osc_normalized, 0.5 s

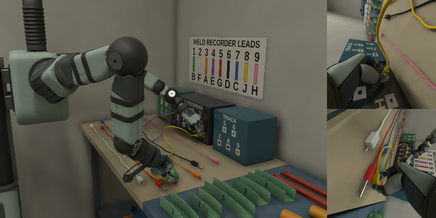R 394 -332 16, 59 -27 -76, 42 91 0, 8, tips 13 24 104, 13 53 106, 5 38 54, -8 36 48. L 661 -70 47, 46 -4 -89, -5 100 -8, 2, tips 14 -29 104, 15 -50 106, 5 -38 53, -9 -36 47. Base. Camera -28 -1122 466, 43 87 -24, 90 -44 0

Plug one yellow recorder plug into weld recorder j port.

[0.003, 0.001, 0.081, 0.000, 0.000, 0.000, 0.67, 0.000, 0.000, 0.000, -0.006, 0.004, 0.000, -0.004, -0.004, 0.048, 0.000, -0.013, 0.042, 0.000, 0.000, 0.000, 0.000, 0.000, 0.000, 1.00, 0.000, 0.000, 0.000, 0.000, 0.000, 0.000, 0.000, 0.000, 0.000, 0.000, 0.000, 0.000, 0.000, 0.000, 0.000]
